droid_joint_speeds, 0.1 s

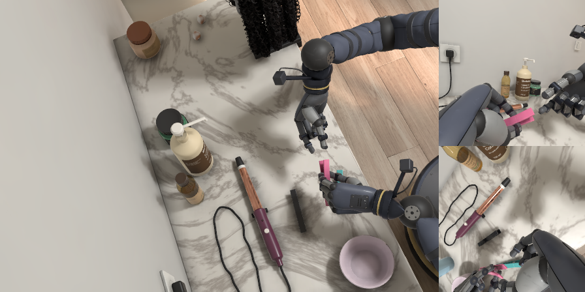R joints 34 38 -10 110 72 -99 113, 525 -190 137, 6 92 -38, 40 -37 -84, 27, tips 15 18 124, 15 76 125, 6 44 74, -10 40 66, -21 39 59. L joints 57 26 -78 110 -3 -41 111, 531 -119 108, 22 -78 -58, -90 7 -43, 1, tips 15 -35 124, 16 -57 125, 7 -44 65, -10 -42 58, -22 -41 52. Torso joints 605. Camera 685 295 1338, 4 -44 -90, -93 32 -20

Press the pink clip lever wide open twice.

[0.00, 0.00, 0.00, 0.00, 0.00, 0.00, 0.00, 0.71, 0.000, 0.000, 0.000, 0.000, 0.000, 0.000, 0.000, 0.000, 0.000, 0.000, 0.000, 0.000, 0.000, 0.000, 0.000, 0.00, 0.00, 0.00, 0.00, 0.00, 0.00, 0.00, 0.99, -0.011, 0.037, 0.010, -0.012, -0.031, 0.011, 0.001, -0.011, -0.006, 0.000, 0.000, 0.000, 0.000, 0.000, 0.000, 0.000]
